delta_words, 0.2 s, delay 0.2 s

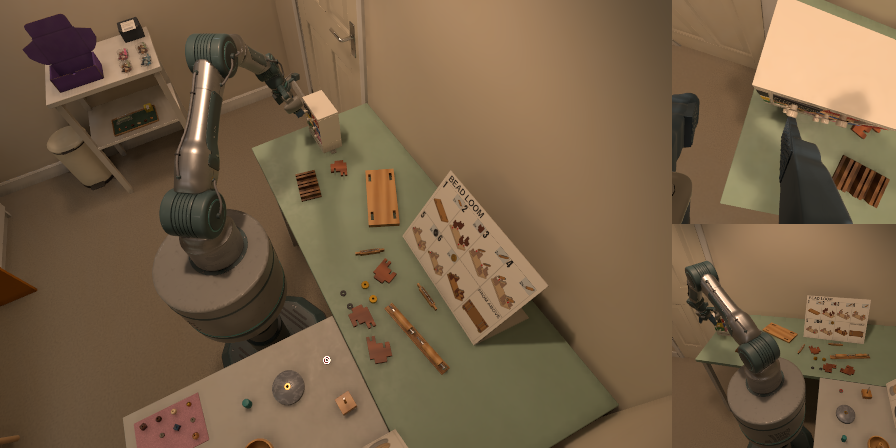R -248 1015 1241, 30 94 14, 43 -1 -90, 90. Base. Camera 1164, -8 82 56, 100 10 0

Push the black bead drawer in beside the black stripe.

R right 7 away 4 tipaway 0 B500500500
